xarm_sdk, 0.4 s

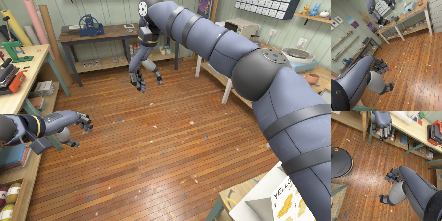R 597 43 387, -3 -40 -91, 5 91 -40, 50, tips 15 14 125, 21 79 125, 4 79 126, -13 80 122, -28 82 109. L 461 264 283, 19 -9 -98, -89 41 -21, 40, tips 15 -19 124, 21 -74 125, 4 -75 125, -12 -75 122, -27 -77 109. Base. Head -1 42. Camera 133 -1 684, 74 -1 -67, -2 -100 0
right.set_servo_cartesian([596.9, 43.1, 387.3, -156.2, -0.2, 176.7])
right.set_gripper_position(443)
right.move_thumb(14.6, 14.2, 124.7)
right.move_index(21.1, 79.2, 125.2)
right.move_middle(4.2, 79.2, 125.6)
right.move_ring(-12.8, 79.8, 121.6)
right.move_little(-27.6, 81.8, 109.3)
left.set_servo_cartesian([461.4, 264.4, 283.2, -168.0, 0.0, -115.0])
left.set_gripper_position(357)
left.move_thumb(15.2, -19.1, 124.4)
left.move_index(21.0, -74.3, 125.2)
left.move_middle(3.9, -74.6, 125.1)
left.move_ring(-12.1, -74.9, 122.0)
left.move_little(-27.3, -77.1, 109.4)
base.move(0.0, 0.0, 0.0)
head.move(-1.1, 41.9)

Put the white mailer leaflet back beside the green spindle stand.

right.set_servo_cartesian([597.4, 42.4, 386.5, -156.2, -0.3, 176.7])
right.set_gripper_position(444)
right.move_thumb(14.7, 14.6, 124.7)
right.move_index(21.1, 79.4, 125.2)
right.move_middle(4.3, 79.0, 125.6)
right.move_ring(-12.8, 79.9, 121.6)
right.move_little(-27.5, 81.7, 109.3)
left.set_servo_cartesian([462.5, 262.5, 283.4, -168.0, 0.0, -115.0])
left.set_gripper_position(359)
left.move_thumb(15.3, -18.7, 124.5)
left.move_little(-27.2, -77.2, 109.4)
base.move(0.4, 0.0, -13.1)
